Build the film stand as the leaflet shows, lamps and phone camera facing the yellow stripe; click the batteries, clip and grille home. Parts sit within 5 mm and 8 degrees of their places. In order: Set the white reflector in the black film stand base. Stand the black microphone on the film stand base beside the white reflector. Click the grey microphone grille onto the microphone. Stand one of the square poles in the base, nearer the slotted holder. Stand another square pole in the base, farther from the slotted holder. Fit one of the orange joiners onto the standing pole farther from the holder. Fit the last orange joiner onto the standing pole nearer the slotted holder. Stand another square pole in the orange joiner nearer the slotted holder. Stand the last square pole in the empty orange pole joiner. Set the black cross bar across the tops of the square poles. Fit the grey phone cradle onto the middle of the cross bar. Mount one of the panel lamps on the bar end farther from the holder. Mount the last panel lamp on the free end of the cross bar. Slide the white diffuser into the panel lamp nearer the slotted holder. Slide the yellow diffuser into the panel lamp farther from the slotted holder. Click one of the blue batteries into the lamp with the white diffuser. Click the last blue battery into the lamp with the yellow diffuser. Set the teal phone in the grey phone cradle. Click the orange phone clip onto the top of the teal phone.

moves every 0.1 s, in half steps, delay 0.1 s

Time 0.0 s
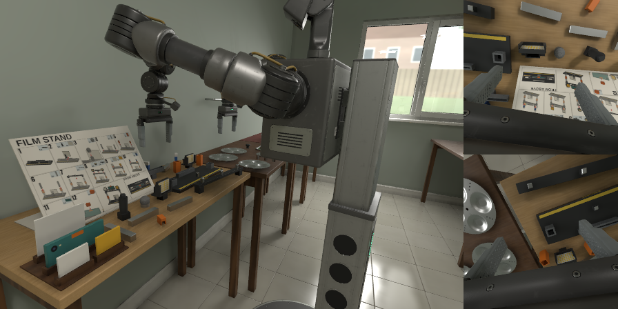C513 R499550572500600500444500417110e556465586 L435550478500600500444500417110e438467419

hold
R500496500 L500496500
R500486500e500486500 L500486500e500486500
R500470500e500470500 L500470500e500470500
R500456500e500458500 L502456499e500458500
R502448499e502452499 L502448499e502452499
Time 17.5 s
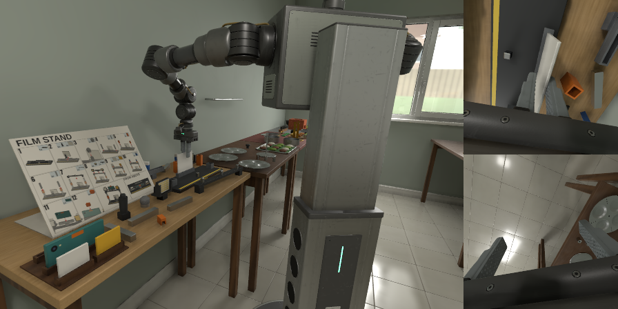C513 R621516587500600500401500487110e669431553 L449578552500600500410500544016e430475504

L492454472500502500538
L484460446500504500500
L479472423500506500500
L472488400500506500500
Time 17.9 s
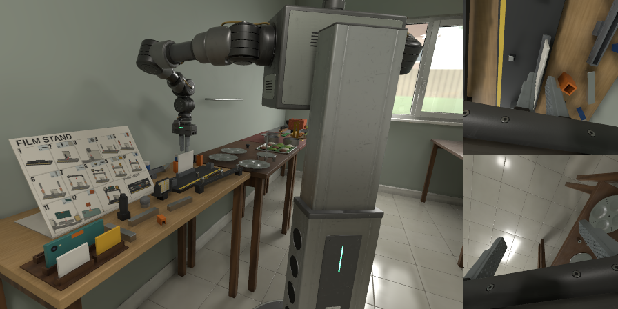C513 R621516587500600500401500487110e669431553 L446570542500600501411500546033e424471493

L469500390500506500500
L467506384498506499500
L468506387498508499500
L469506385500508500500
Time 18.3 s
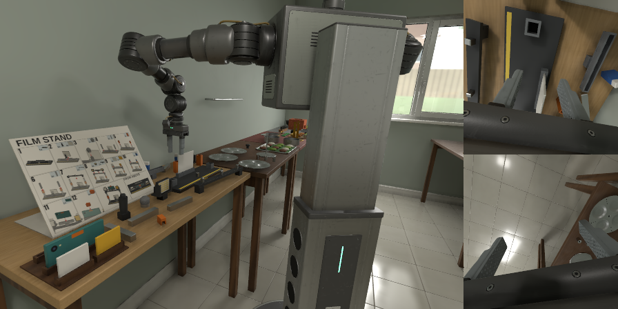C513 R621516587500600500401500487110e669431553 L441570522500600500413500550054e416470471

L469508385500506500500
L469506385500506500500
L467506384498506499500
L466506386499508502500
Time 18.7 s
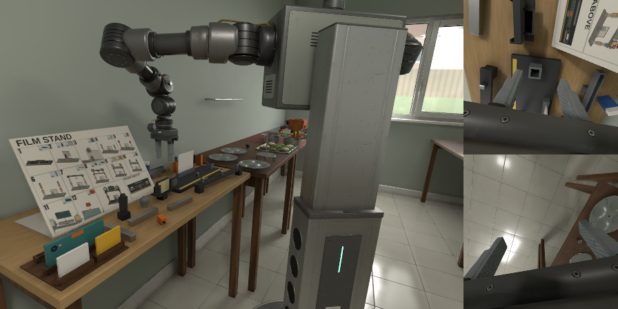C513 R621516587500600500401500487110e669431553 L433571495500600500416500554054e415469447

L468506387499508502500e519490383
L469506385500506500500e527492380
L470506386500506500500e532490382
L469506385500506500500e535480395
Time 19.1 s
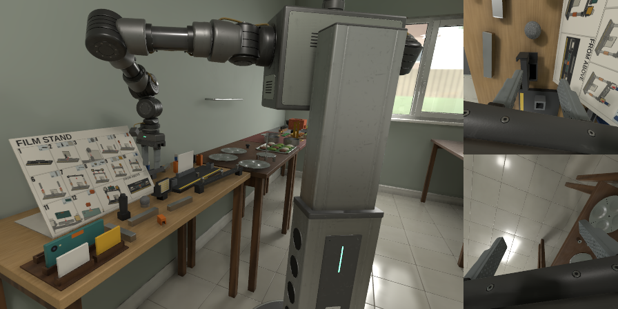C513 R621516587500600499401500487110e669431553 L427573474500600500419500558054e420466422

L468506387500508500500e537482405
L468510391500508500500e542482413
L472516400500506500500e538490430
L477524418500504500500e527498453
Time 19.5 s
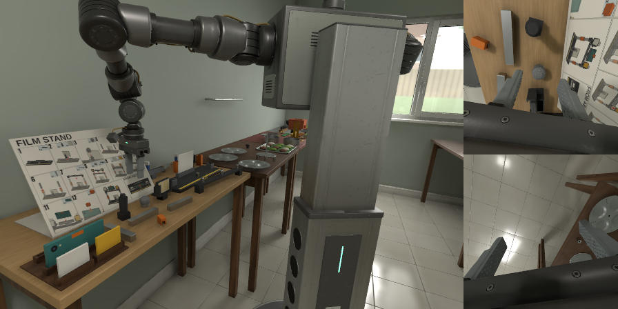C513 R621516587500600500401500487110e669431553 L421574451500600500422500562054e428463405

L482532440e515508474
L489532468499502502500e507510490
L495526487
L499514497
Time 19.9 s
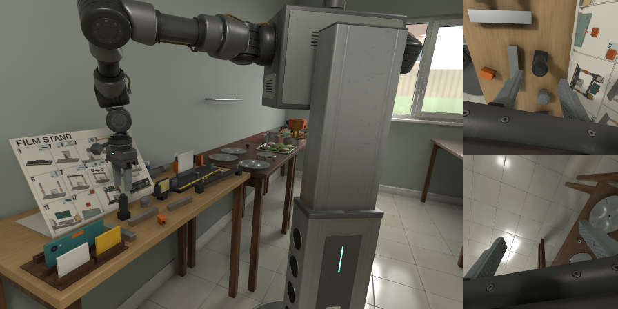C513 R621516587500600500401500487110e669431553 L418581440499600500423499564054e430465401

hold
hold
hold
L502506501501498498500
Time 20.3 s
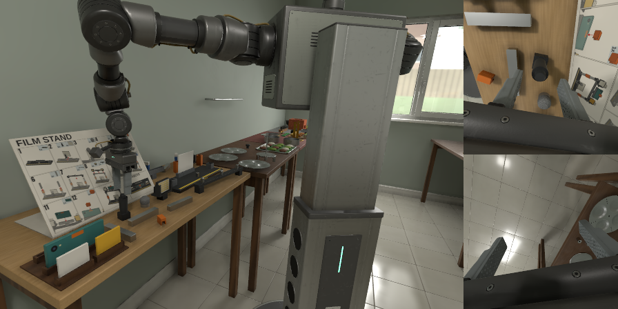C513 R621516587500600500401500487110e669431553 L418582440499600500423499564054e430465402

L502514501
L502524501500498500500
L502532501500498500500
L500538500
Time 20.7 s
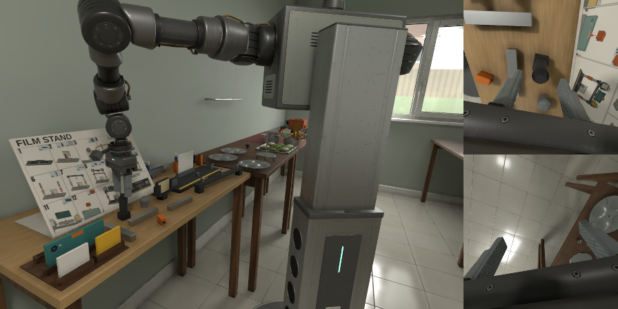C513 R621516587500600500401500487110e669431553 L418585440500600500422500563054e428468404

L500538500
L500530500
L500520500
hold
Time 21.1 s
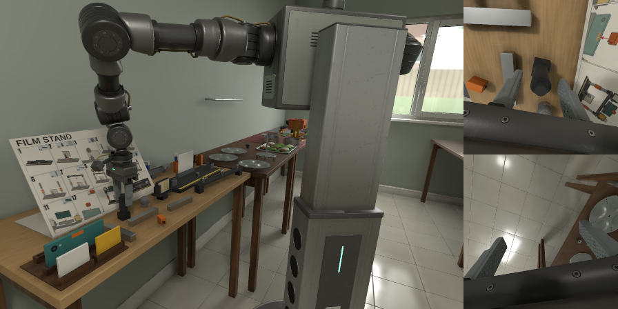C513 R621516587500600500401500487110e669431553 L418593440500600500422500562054e427471407

hold
hold
L500500500500500500460
L500500500500500500460
L500500500500500500460
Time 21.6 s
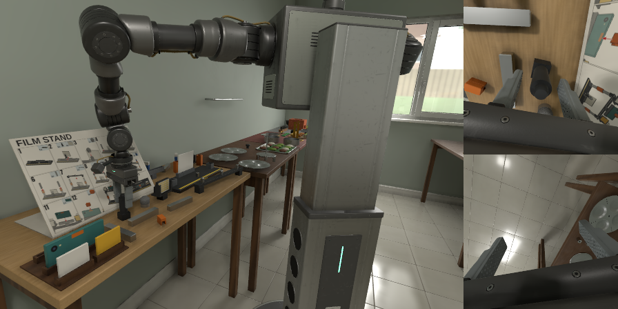C513 R621516587500600500401500487110e669431553 L418593440500600500422500562050e427471407

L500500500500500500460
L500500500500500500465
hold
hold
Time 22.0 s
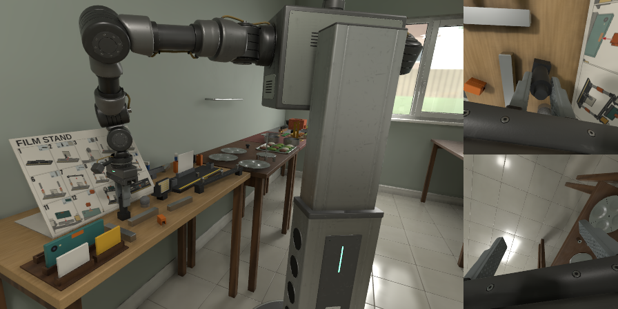C513 R621516587500600500401500487110e669431553 L418593440500600500422500562027e427471407

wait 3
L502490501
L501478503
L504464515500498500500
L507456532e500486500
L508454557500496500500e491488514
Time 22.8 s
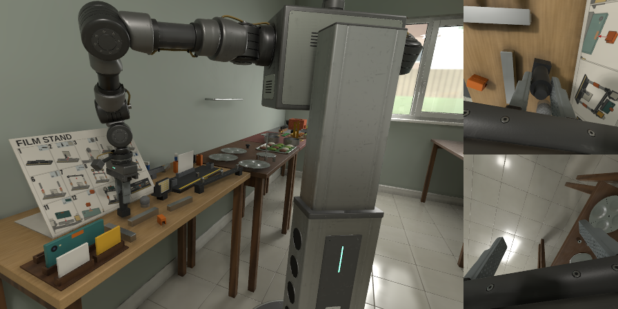C513 R621516587500600500401500487110e669431553 L418588442500600500421500562028e427468406

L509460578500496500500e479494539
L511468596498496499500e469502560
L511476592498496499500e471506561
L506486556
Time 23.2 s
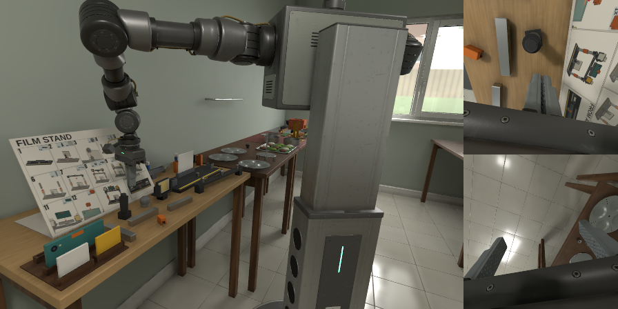C513 R621516587500600500401500487110e669431553 L420580459500600500420500560000e422468416

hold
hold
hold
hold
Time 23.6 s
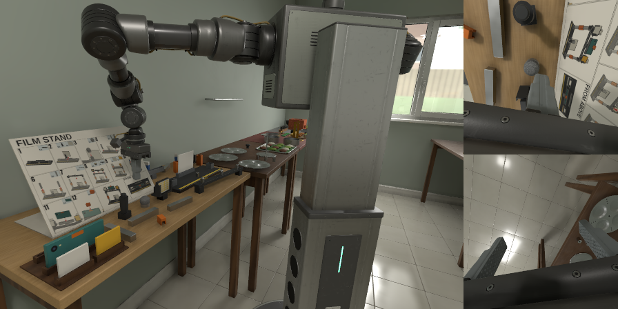C513 R621516587500600500401500487110e669431553 L421579463500600500419500559000e421468418

hold
L499500493500496500500
L498500481500492500540
L496500462500488500540
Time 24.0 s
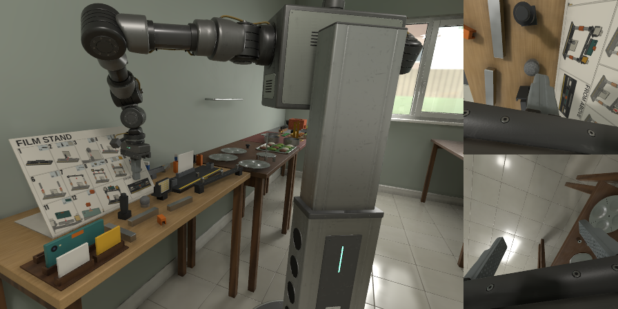C513 R621516587500600500401500487110e669431553 L421579462500600500418500557000e422468416

L494500448500482500540
L491502436500476500540
L491506431500474500535e530498441
L493508437500476500500
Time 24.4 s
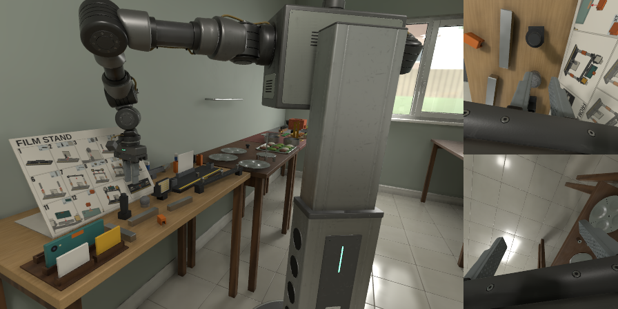C513 R621516587500600500401500487110e669431553 L419580449500600500410501544048e427467406

L494508448500480500500
L496508467500488500500
L497508483500494500500
hold
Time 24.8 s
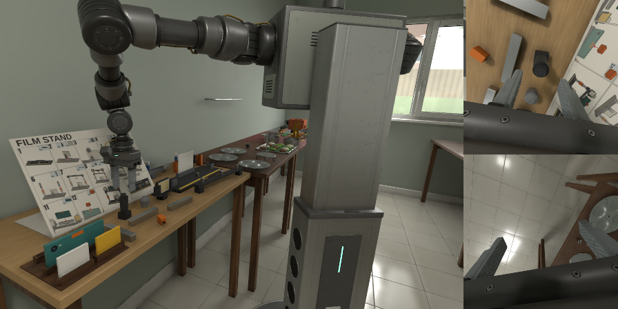C513 R621516587500600500401500487110e669431553 L418581442501600500406501535054e430467401

hold
L500500500
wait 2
L501504498500496500500
L501512498500492500500
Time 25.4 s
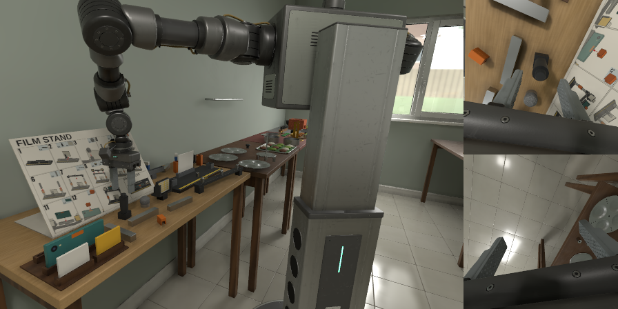C513 R621516587500600500401500487110e669431553 L418582441501600500406501534054e430467401

L501522498500490500500
L500532500500492500500
L500538500e495526511
L500538500
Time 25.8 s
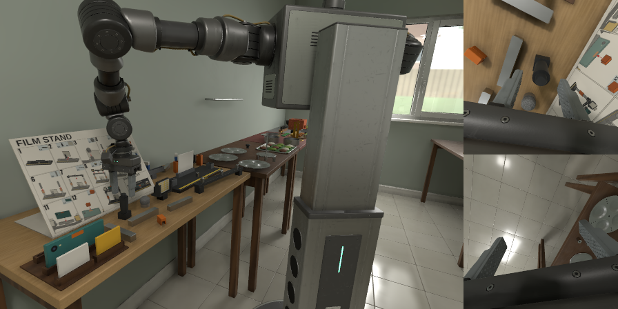C513 R621516587500600500401500487110e669431553 L418587441501600500404501528054e429471403

L500530500
L501522498
hold
hold
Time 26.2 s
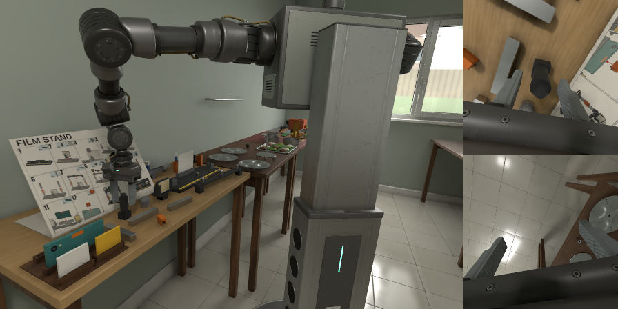C513 R621516587500600500401500487110e669431553 L418593441501600500404501528054e428474405

hold
L500500500500500500460
L500500500500500500460
L500500500500500500460
L502500501500500500460
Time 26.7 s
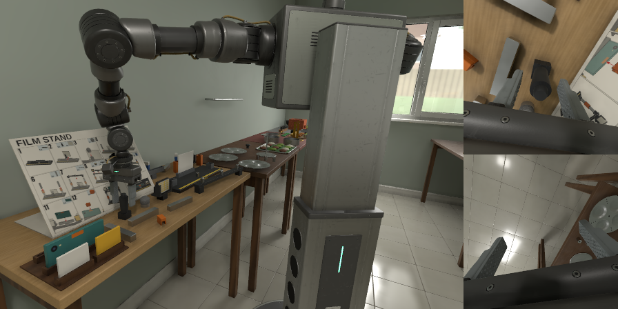C513 R621516587500600500401500487110e669431553 L418593441501600500404501528033e428474405

L500500500500500500467
hold
L500500500
hold
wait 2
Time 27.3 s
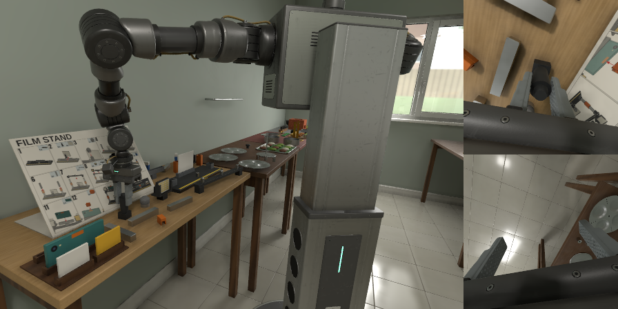C513 R621516587500600500401500487110e669431553 L418593441500600500404500528027e428474405

hold
L500490500
L500478504
L501466516
L500458533500502500500
L497454556
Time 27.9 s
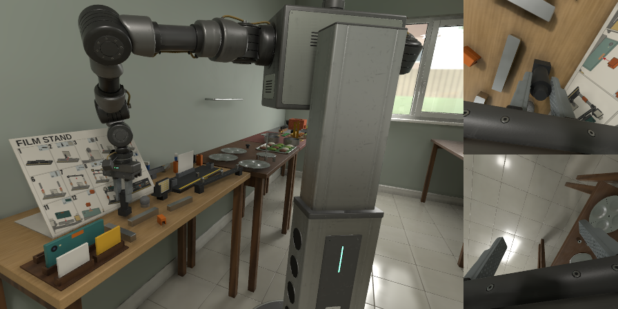C513 R621516587500600500401500487110e669431553 L418587444500600500404500529027e428471405

L496456578500504500500e477494542
L496464596500504500500e470498559
L495470607500504500500e465504577
L501476605500504500500e466502586
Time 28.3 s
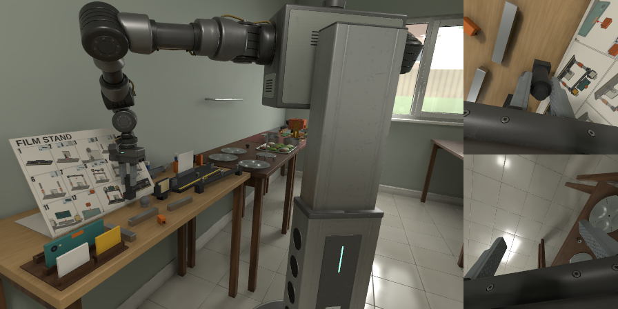C513 R621516587500600500401500487110e669431553 L417579463501600500405501531027e422470416

L505476605500506500500e468496589
L521482599e472494591
L535486599500504500500e476496595
L551492593500504500500
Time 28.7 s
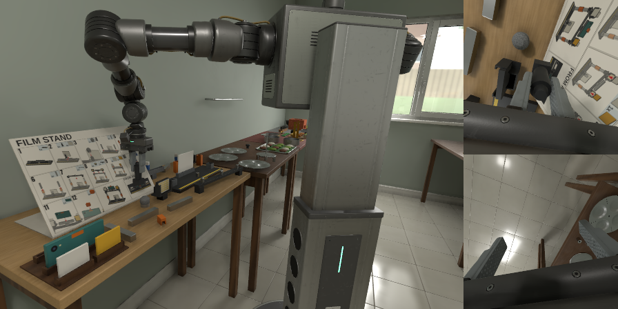C513 R621516587500600500401500487110e669431553 L420576481501600500406501534027e416469435

L560496593500506500500
L566498589500506500500
L567500588
L568500586502504501500
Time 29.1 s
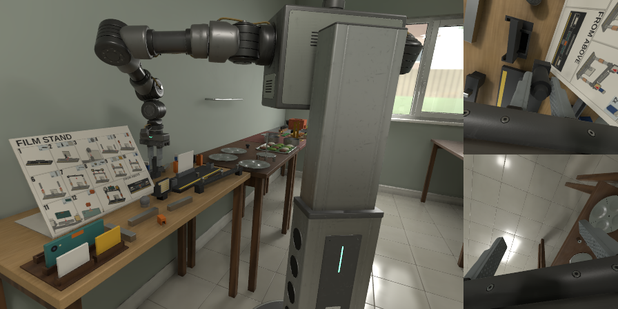C513 R621516587500600500401500487110e669431553 L432575500500600500407500537027e415469457

L568498588502506501500
L567498588e521498614
L567498588501504498500e530500614
L566498589500504500500
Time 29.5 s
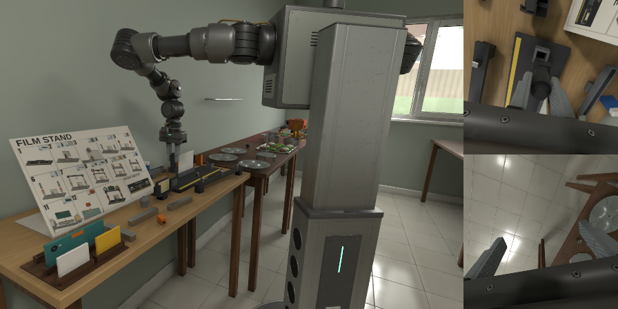C513 R621516587500600500401500487110e669431553 L447575521500600500408500540027e419470481

L567500588500506500500
L564504584
L558510577501504498500
L547518560
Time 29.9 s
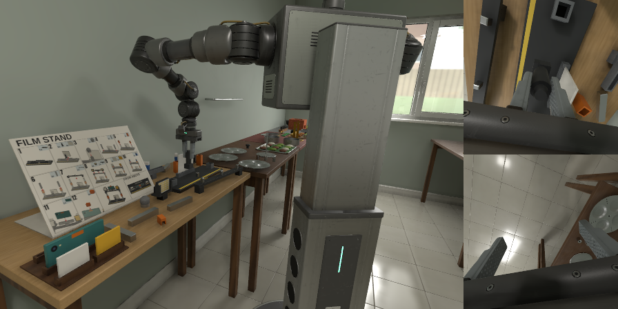C513 R621516587500600500401500487110e669431553 L459576536500600500410500543027e427472501

L531522542500502500500
L516522521
L507518508
L502512501
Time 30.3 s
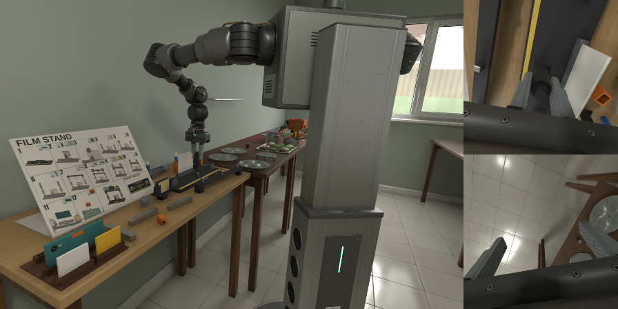C513 R621516587500600500401500487110e669431553 L465580544500600499410500544027e432475508

hold
hold
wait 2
L498502499
L498506499
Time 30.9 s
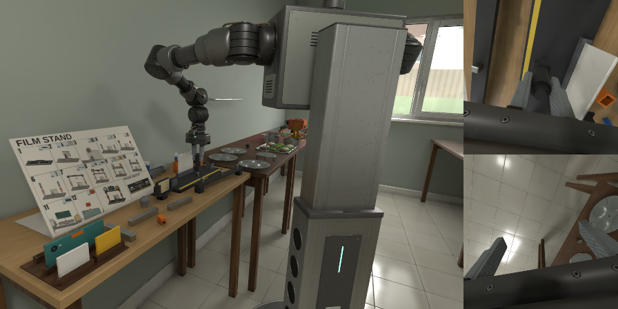C513 R621516587500600500401500487110e669431553 L465582544500600500410500544027e432475508

L499508497502498501500
L499508497
L499508497
L500508500
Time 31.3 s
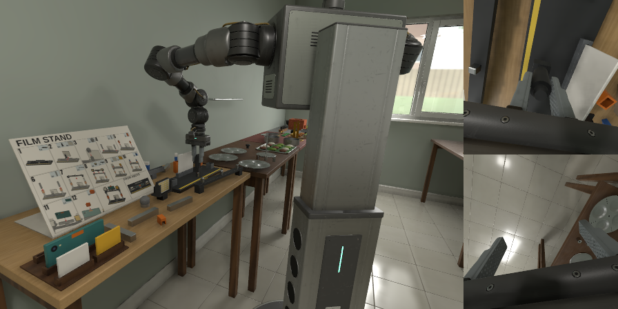C513 R621516587500600500401500487110e669431553 L465583544500600501410500543027e432477507

L500508500
L500510500
L500510500
L500510500
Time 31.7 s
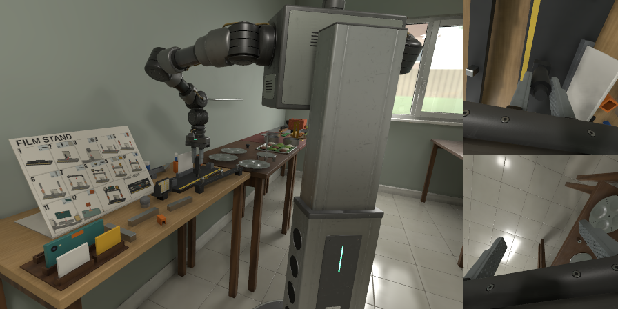C513 R621516587500600500401500487110e669431553 L465585544500600501410500543027e433478508

L500510500e505500507
L500510500
L500510500
L500510500
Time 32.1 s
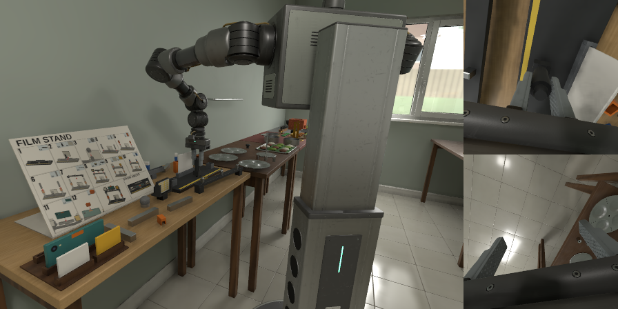C513 R621516587500600500401500487110e669431553 L465587544500600500410500543027e434479509

L500510500
L500506500
hold
hold
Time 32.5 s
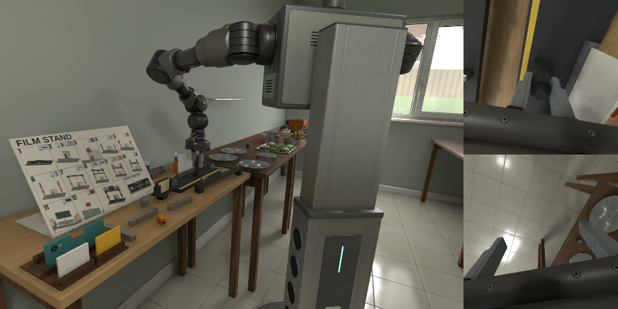C513 R621516587500600500401500487110e669431553 L465589544500600500410500543027e434479509

L501502498500500500513
hold
hold
hold
hold
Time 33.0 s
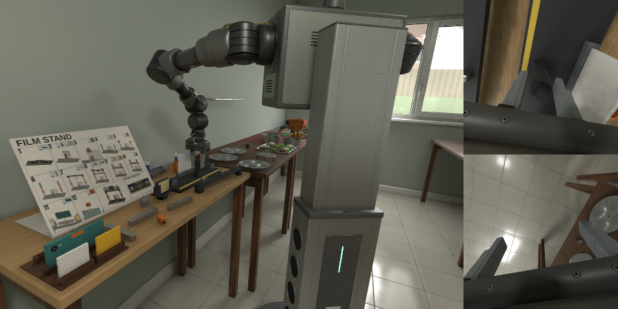C513 R621516587500600500401500487110e669431553 L465589544500600500410500543040e434480509

hold
L500492500
L500482500
L496466494
L491452482
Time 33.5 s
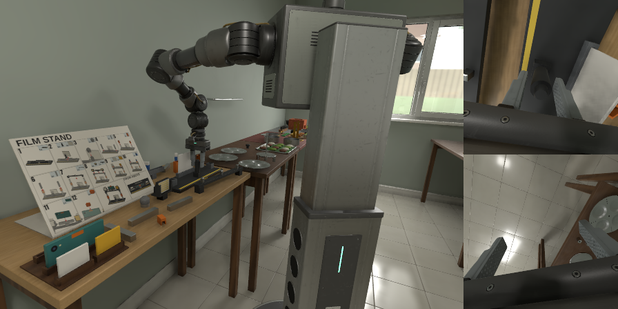C513 R621516587500600500401500487110e669431553 L465587544500600500410500543040e433478508

L481448460500500500522
L471452440
L460462417
L454472402e453476404
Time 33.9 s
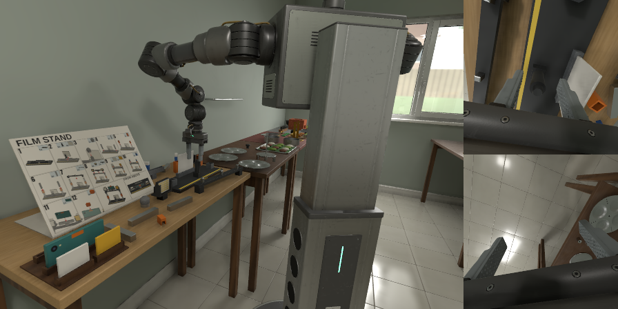C513 R621516587500600500401500487110e669431553 L459576532500600501410499543062e424472495

L452480397
L452482397
L452490397
L450498396
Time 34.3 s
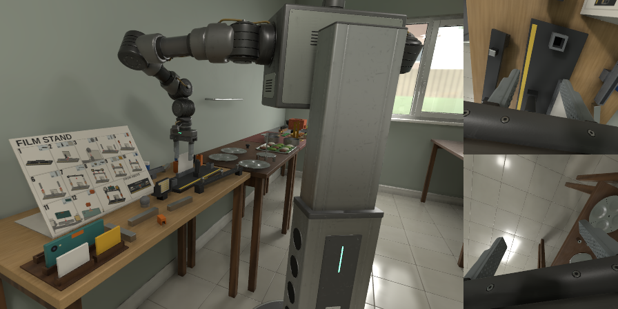C513 R621516587500600500401500487110e669431553 L450572513500600501410500543062e416469471

L450512396498502499500
L451524399
L452532397
L453536400
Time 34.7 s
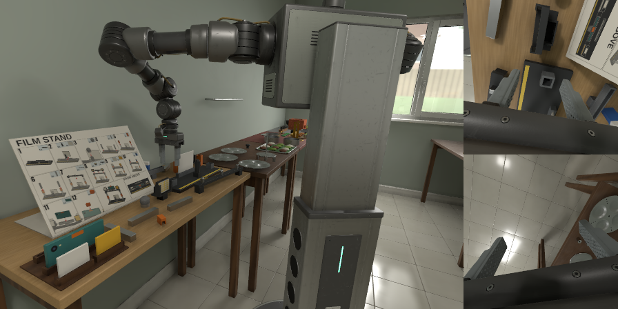C513 R621516587500600500401500487110e669431553 L440576492501600500410500544062e415469447

L454538402
L456542406
L462546422e503488470
L470548439e496490503
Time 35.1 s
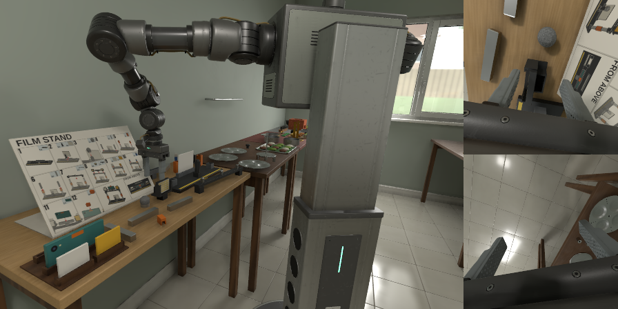C513 R621516587500600500401500487110e669431553 L430585470500600500410500544062e416467434

L481544462e497500521
L492534485
L498522495
hold
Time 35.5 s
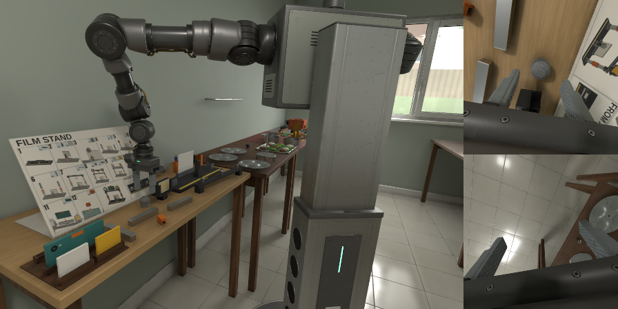C513 R621516587500600500401500487110e669431553 L427593465500600500410500544062e416468438

hold
hold
hold
L499508502499500502500
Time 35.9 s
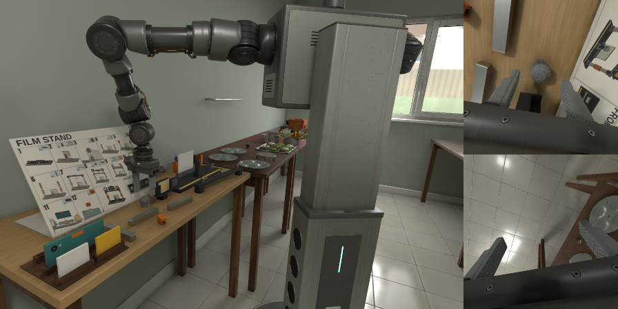C513 R621516587500600500401500487110e669431553 L427593465500600500410500544062e416468438

L501518503
L502532501
L500540500
L500536500
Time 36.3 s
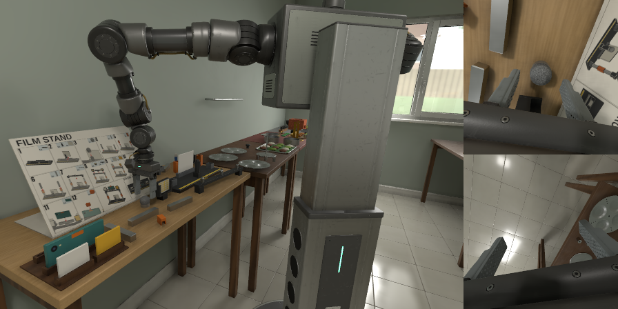C513 R621516587500600500401500487110e669431553 L427598465500600500410500544062e415471444

L501526498
L500514500
hold
hold
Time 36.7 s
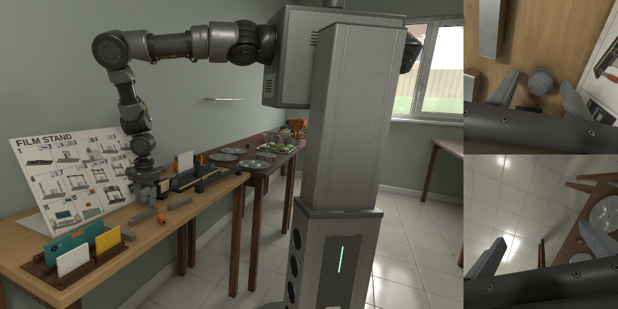C513 R621516587500600500401500487110e669431553 L427603465500600500410500544062e415474447

L501500498500500500460
L500500500500500500460
L500500500500500500460
L500498500500500500460
